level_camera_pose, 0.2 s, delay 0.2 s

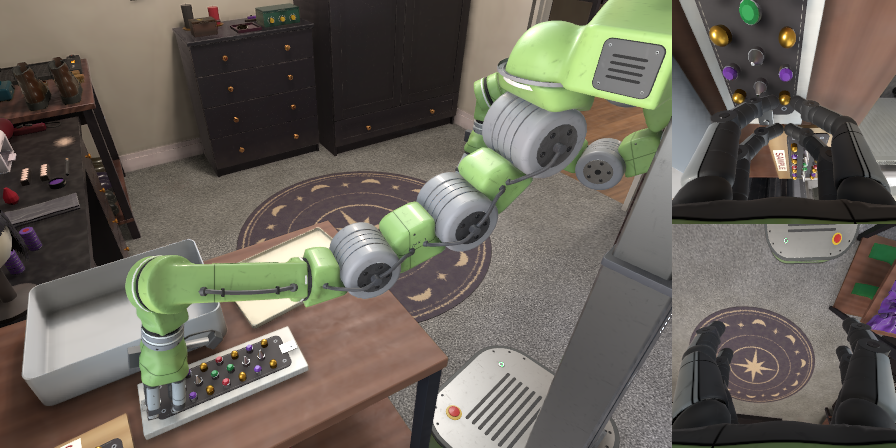R 370 644 1070, 0 100 0, -76 0 -65, 126, tips 18 -74 147, 18 74 147, -18 74 147, -18 -74 147. L -316 663 415, -23 97 -11, 43 0 -90, 11, tips 18 14 147, 18 -13 146, -18 -8 145, -18 8 145. Base. Camera 705, -2 59 81, 100 4 0
R593661517500600500424500435126t500500500i500500500m500500500r500500500 L421666354477597489543500410011t500500500i500500500m500500500r500500500 B500500500

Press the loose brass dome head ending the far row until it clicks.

L421664354477597489543500410017t500502500i500497500m500492501r500507501
